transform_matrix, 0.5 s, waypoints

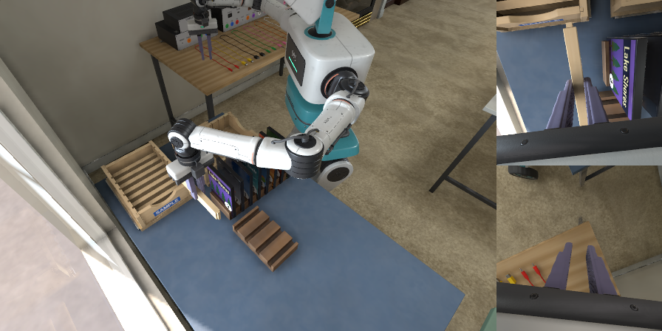R 435 -439 984, 0 0 -100, 100 -2 0, 25. L 533 327 943, 0 0 -100, -85 -53 0, 17. Base. Camera 460 867 1693, -11 -63 -77, -98 18 -1
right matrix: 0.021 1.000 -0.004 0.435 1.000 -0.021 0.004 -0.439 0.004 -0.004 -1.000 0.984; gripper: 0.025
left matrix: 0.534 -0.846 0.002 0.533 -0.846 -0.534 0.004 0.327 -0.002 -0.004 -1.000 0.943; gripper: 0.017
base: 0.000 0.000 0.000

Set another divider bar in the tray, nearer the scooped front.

right matrix: 0.021 1.000 -0.004 0.435 1.000 -0.021 0.005 -0.439 0.005 -0.004 -1.000 0.984
left matrix: 0.534 -0.846 -0.009 0.495 -0.846 -0.534 0.008 0.230 -0.012 0.003 -1.000 1.005; gripper: 0.000
